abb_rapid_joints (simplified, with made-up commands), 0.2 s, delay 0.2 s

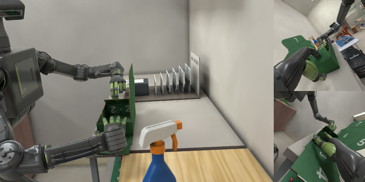R joints 40 41 -36 76 118 -85 -84, 459 -165 808, -5 50 -86, -15 85 50, 49, tips 69 88 86, 35 148 91, 5 156 99, -23 148 93, -50 127 77. L joints 48 51 -47 100 121 -56 -60, 450 105 894, 6 -53 -85, -8 84 -53, 64, tips 15 -8 124, 23 -86 125, 6 -87 125, -10 -40 66, -21 -39 60. Torso joints 330. Base. Camera 606 -1010 1272, -4 96 -29, 100 3 -7
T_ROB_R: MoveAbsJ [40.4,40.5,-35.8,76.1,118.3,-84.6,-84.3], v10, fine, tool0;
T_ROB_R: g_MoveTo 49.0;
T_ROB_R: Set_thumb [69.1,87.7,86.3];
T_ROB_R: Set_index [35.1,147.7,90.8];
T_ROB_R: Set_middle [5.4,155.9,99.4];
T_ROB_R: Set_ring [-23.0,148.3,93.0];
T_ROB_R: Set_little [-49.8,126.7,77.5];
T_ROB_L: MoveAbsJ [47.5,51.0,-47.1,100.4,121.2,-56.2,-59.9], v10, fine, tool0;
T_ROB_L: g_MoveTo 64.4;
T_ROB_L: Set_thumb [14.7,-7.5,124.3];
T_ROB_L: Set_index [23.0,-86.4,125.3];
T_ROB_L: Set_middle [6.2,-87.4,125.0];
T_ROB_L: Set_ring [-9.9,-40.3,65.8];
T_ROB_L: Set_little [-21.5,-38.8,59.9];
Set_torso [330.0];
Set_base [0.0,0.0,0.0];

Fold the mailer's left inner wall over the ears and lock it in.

T_ROB_R: MoveAbsJ [40.3,40.2,-37.0,75.2,116.5,-84.6,-84.2], v50, fine, tool0;
T_ROB_R: g_MoveTo 45.0;
T_ROB_R: Set_thumb [69.0,87.1,86.7];
T_ROB_R: Set_index [37.9,140.1,100.5];
T_ROB_R: Set_middle [5.4,156.9,97.9];
T_ROB_R: Set_ring [-23.0,147.7,92.6];
T_ROB_R: Set_little [-52.0,123.9,78.5];
T_ROB_L: MoveAbsJ [46.0,49.1,-46.3,99.5,123.7,-55.7,-63.2], v40, fine, tool0;
T_ROB_L: g_MoveTo 29.9;
T_ROB_L: Set_thumb [14.7,-24.9,124.2];
T_ROB_L: Set_index [23.6,-67.3,125.3];
T_ROB_L: Set_middle [6.2,-67.9,125.1];
T_ROB_L: Set_ring [-9.9,-40.6,66.5];
T_ROB_L: Set_little [-20.9,-39.3,60.0];
